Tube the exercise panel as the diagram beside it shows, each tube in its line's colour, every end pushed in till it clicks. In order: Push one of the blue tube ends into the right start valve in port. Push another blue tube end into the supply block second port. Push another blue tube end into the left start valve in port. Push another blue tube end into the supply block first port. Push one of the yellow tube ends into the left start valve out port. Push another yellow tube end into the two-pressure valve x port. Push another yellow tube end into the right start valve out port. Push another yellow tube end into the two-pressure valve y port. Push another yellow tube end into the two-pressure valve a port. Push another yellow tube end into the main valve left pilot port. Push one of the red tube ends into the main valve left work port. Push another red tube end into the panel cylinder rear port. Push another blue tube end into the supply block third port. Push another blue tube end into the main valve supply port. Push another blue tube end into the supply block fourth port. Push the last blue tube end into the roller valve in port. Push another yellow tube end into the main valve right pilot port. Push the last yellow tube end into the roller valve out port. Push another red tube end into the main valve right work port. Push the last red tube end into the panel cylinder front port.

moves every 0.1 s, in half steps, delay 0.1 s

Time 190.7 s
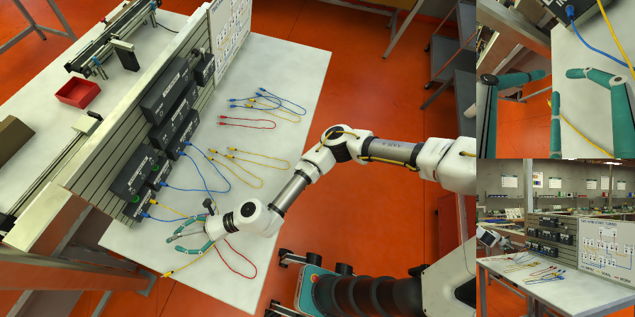C561 R450704285416551482548586520037t500476699i522513699m479512700e582657353

R519532436503456469500
R516532449504466474500
R513524461503474481500
R509516475501484487500
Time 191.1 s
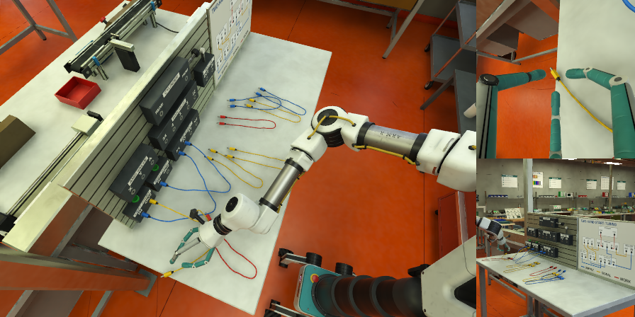C561 R454710272434565463555576535037t500476699i522513699m479512700e570640355

hold
hold
hold
hold
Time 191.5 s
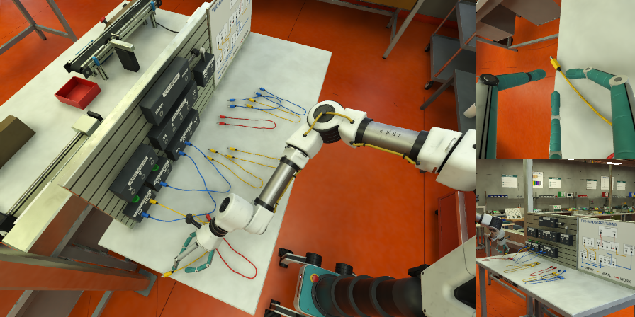C561 R455713269440569459557572539037t500476699i522513699m479512700e566635354

hold
hold
R500498496
hold
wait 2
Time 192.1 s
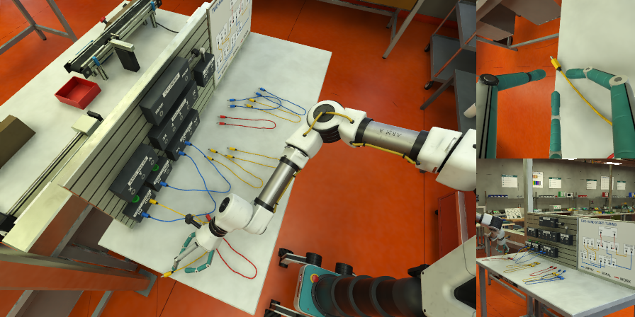C561 R455713269440569459557572539037t500476699i522513699m479512700e566634354

R488506490500510500500t500501500m502499500
R475514479500520500500t500505500i496498500m505497500
R459526467502532501500
R452530464502538501500t500505500i496498500m504498500
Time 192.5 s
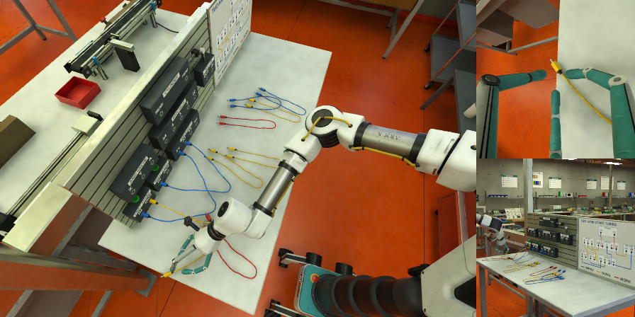C561 R452714268438569463560572535031t500479699i520512699m482511700e565637352

R455532469502534501500t500501500i499499500m502499499
R466532476502526501500t500506498i493496498m508495497
R480528487t500501500i498499500m500499500
R489522491t500499501m498501501
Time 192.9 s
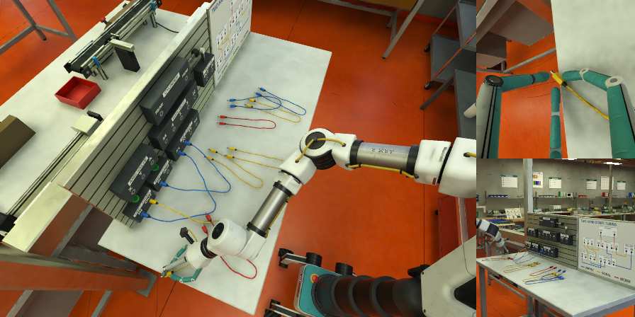C561 R445720264433570475565572525018t500484698i514508698m488507698e562648340

R497512498
Rt500499500
Ri501501501
hold
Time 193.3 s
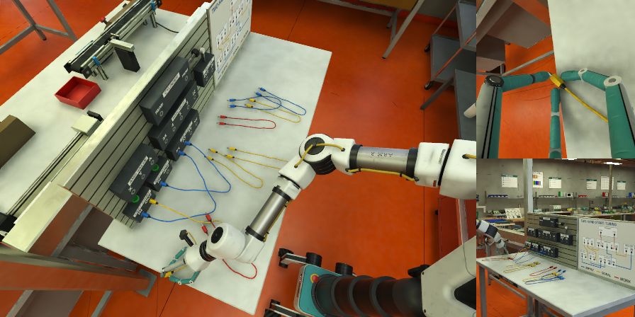C561 R444722264432569476565572524022t500482699i515508699m484508699e562650337

hold
Rt500505500i480490492m520490492
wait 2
Ri488499496m511500497
Ri488501496m510501497
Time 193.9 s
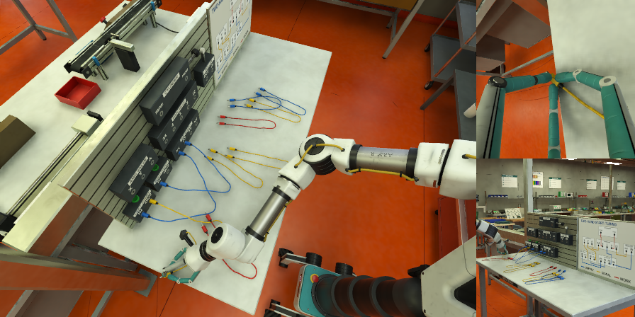C561 R444723264432569476565572524008t500487699i509501696m491501696e562650336

hold
Ri488499496
Rm511499497
hold
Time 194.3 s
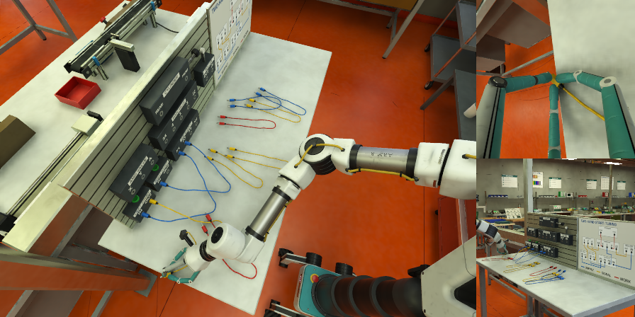C561 R444722264432569476565572524008t500487699i508502696m490502697e562650336

hold
Ri480491491m520492491
hold
Ri481493491
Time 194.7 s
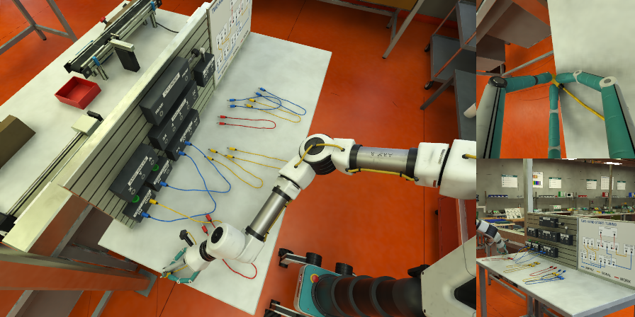C561 R444722264432569476565572524008t500487699i508501696m490501697e562650336

Ri481497492m519497493
Rt500501500
Rt500502500
hold
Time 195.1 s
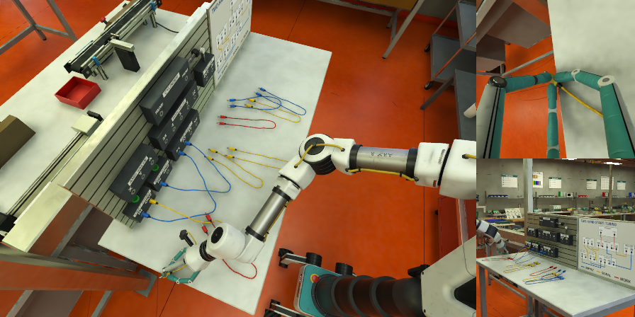C561 R444722264432569476565572524008t500486700i508499696m490499696e562650336

hold
hold
R503482499500498500500
R507464504500496500500
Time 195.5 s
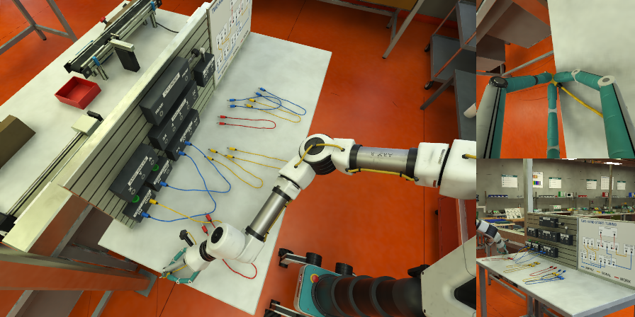C561 R444722264432569476565572524008t500487700i508499696m490499696e562650336

R505436518500502500500
R507416533500514500500
R505394555500530500500
R507382575500542500500
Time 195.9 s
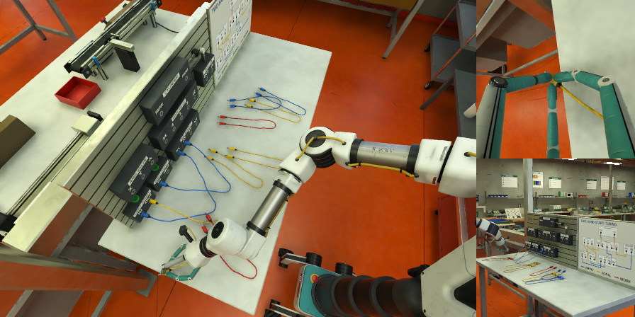C561 R444714266431569477565572523008t500487700i508499696m490499696e562646341

R508380592500552500500
R509382601500558500500
R510386604501560498500
R503388606501560498500
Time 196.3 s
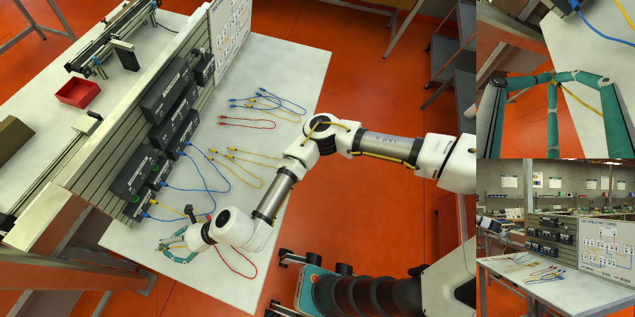C561 R445695282428569496569572504008t500487700i508499696m490499696e563639348

R487392606501558498500
R465400603503552499500
R442426584503538499500
R431456560500522500500
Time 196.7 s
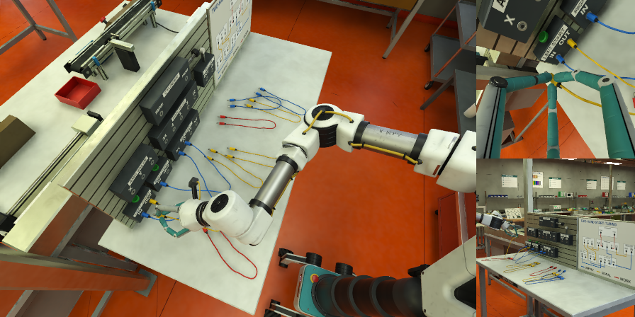C561 R444676303431569520567572481008t500487700i508499696m490499696e561632350

R436480537500510500500
R450490523
hold
R489496502
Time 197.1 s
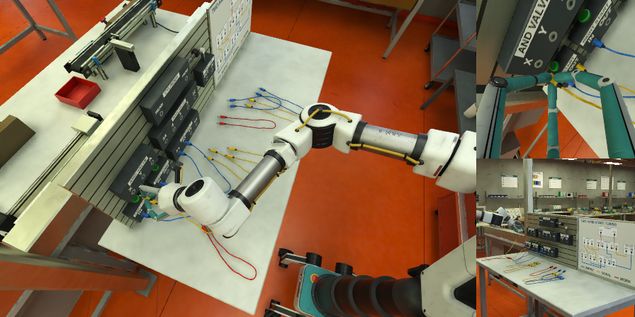C561 R433671312434570527565572474008t500487700i508499696m490499696e556628345

hold
hold
hold
hold
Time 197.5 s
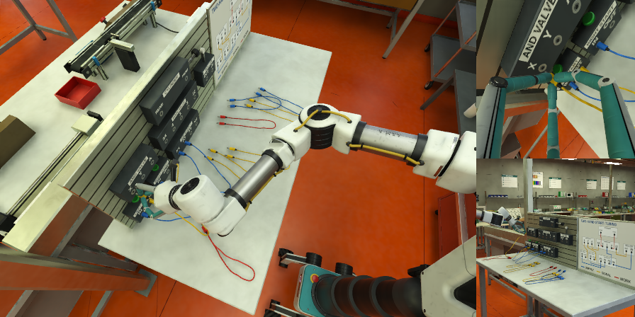C561 R432671313433570527565572474008t500487700i508499696m490499696e555627345

hold
hold
hold
hold
hold
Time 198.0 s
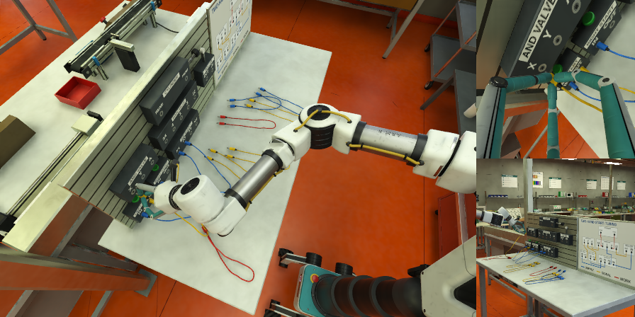C561 R432671313433570527565572474008t500487700i508499696m490499696e555628345

hold
hold
hold
R496496500499502497500
R490496501499504494500
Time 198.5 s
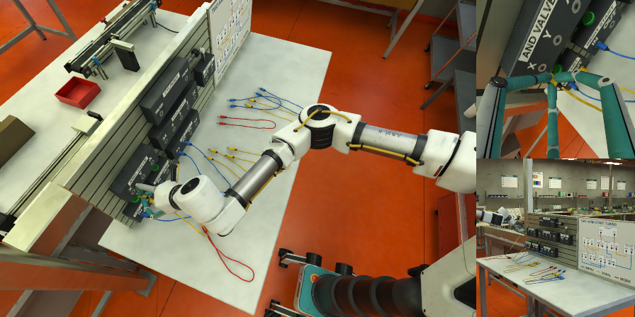C561 R432671313433570527565572474008t500487700i508499696m490499696e555628345

R485496502
R483496504
R483496504
R485492505
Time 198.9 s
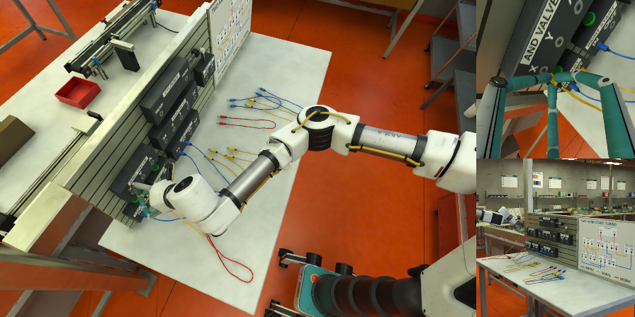C561 R430671314436571527566570473008t500487700i508499696m490499696e553626343

R486494503
R486494503t500499500
R489496502i481494492
Rt500498499m519495492
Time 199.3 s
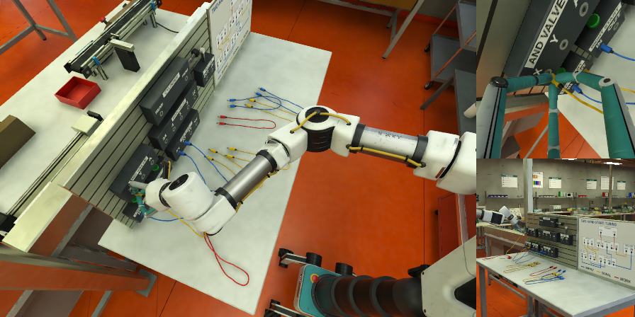C561 R428671314436572527566570473007t500488700i508501696m491501696e552626341

Ri480493491
Rt500501500
hold
hold
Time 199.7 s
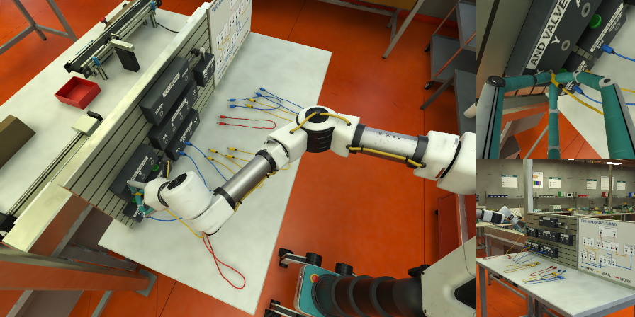C561 R427671315436572527566570473008t500486699i508501696m491501696e552625341

hold
hold
hold
hold
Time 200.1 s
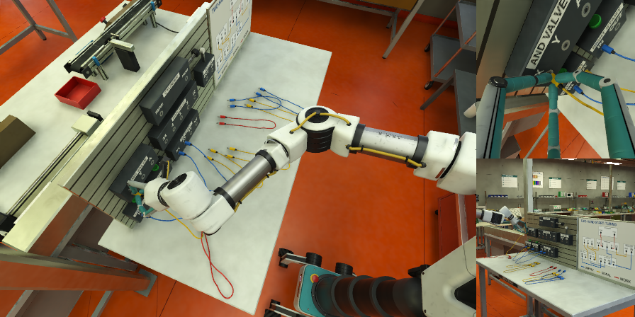C561 R427671315436572527566570473008t500487699i508501696m491501696e552625341

hold
hold
R500498500501500506500i490496496m510497496
R503500499504500512500i500500501m500500501
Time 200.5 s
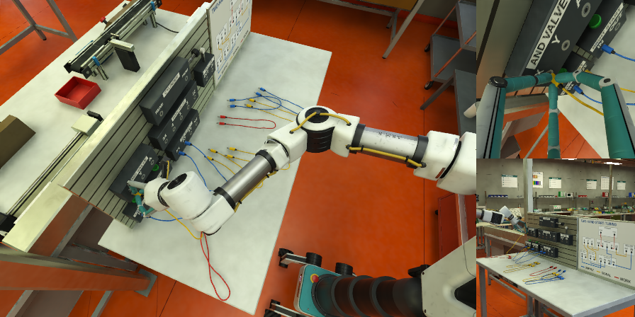C561 R427671315436572527566570473008t500487699i508501696m491501696e552625341

R506508499512500529500t500499500i501500500m499500500
R509514496519500548500t500498500i501501500m499501500
R513522494525498565500t500497500i502501499m499501499
R516524494528498575500
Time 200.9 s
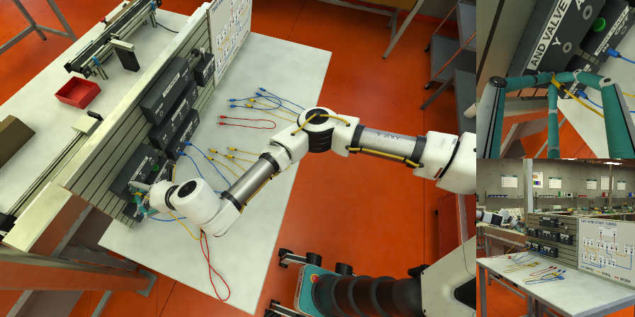C561 R427671315427561531556579477010t500486699i509501696m489501697e555630343

R514524492527496569500i501501500m499502500
R511522490524496560500
R508514491516496538500
Rm501503501
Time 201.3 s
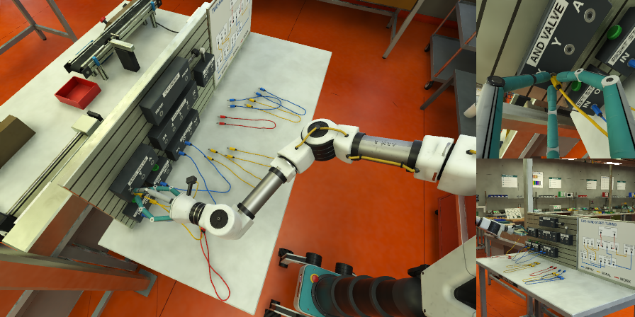C561 R427672315410523537522597491014t500484699i511502696m487501696e562644344

Ri499500500
R502498497502500504500m502501500
Ri498500500
Rm502500499
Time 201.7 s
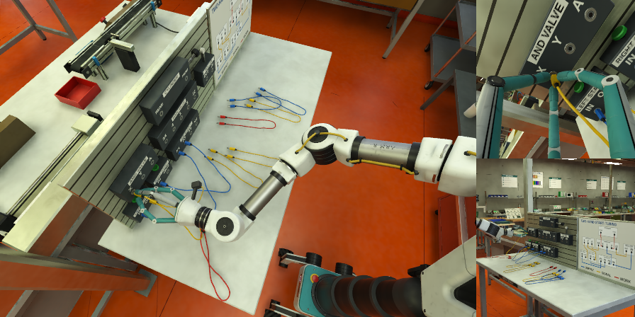C561 R428672315408514537513599495015t500484699i512502697m487504697e564646343

Ri498500500
Rt500505500i503506503m497506502
R500498496i504506503
R500498496498498499500t500505500m497504502
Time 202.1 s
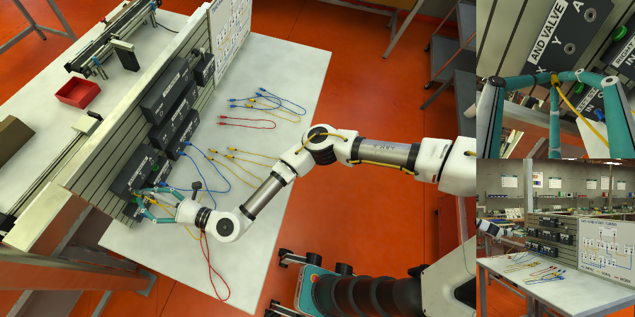C561 R428672315408513537512599495016t500487699i512506699m486507698e564647343

Rt500503499i494498499m504498500
Rt500510496i483491494m515491495
R498496499t500519492i473485488m525485489
R493496500t500524489i472483485m527484486
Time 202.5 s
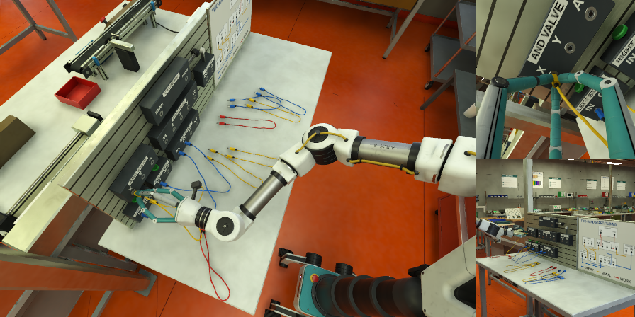C561 R427672314408514536513599495008t500490699i509505698m490506698e564647343

R487494501t500516493i481488491m518490492
R483494504i480487491m518489492
R477496507t500517493i477485488m521486490
R470496510t500519492i474483486m524484488
